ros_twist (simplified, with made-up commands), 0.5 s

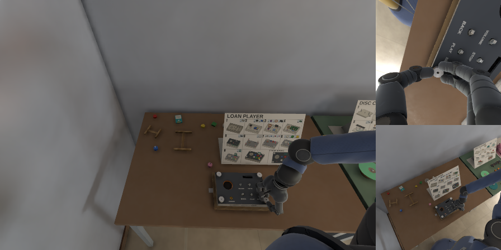R 353 -447 60, 0 1 -100, 100 9 0, 11, tips 0 -21 159, 15 9 160, -15 16 162. Base. Camera 131 -26 924, 66 -15 -74, -23 -97 0

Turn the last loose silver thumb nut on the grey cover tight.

twist: {linear: {x: -0.001, y: 0.000, z: 0.000}, angular: {x: 0.01, y: 0.00, z: -1.33}}
gripper: {position: 0.000}
thumb: {thumb_x: 0.000, thumb_y: 0.000, thumb_z: 0.000}
index: {index_x: 0.000, index_y: 0.000, index_z: 0.000}
middle: {middle_x: 0.000, middle_y: 0.000, middle_z: 0.000}
cmd_vel: {linear: {x: 0.000, y: 0.000}, angular: {z: 0.000}}
